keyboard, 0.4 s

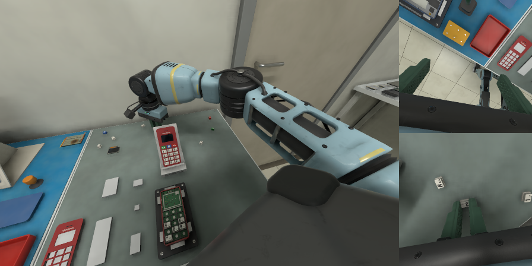R -182 390 435, 0 100 0, -91 0 42, 13. L -454 194 -69, 0 100 0, 82 0 57, 110. Base. Head -35 43. Camera 407, 0 68 73, 100 0 0

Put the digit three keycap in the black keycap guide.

R> d1 r18 s1 x3
